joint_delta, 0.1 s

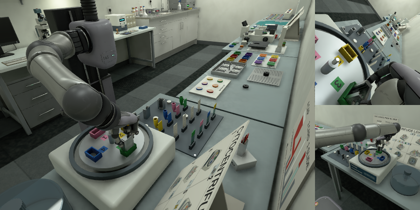R joints 100 47 62 40 -33 -90 -103, 547 -325 147, 0 1 -100, -2 100 1, 18, tips 13 18 104, 13 59 105, 5 38 53, -8 36 47. Torso joints 722. Base. Camera 854 -571 489, -52 67 -52, 81 59 -5

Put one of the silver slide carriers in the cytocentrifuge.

R499498500495500495495498t500500500i500501500m500500501r500500500 B500500500
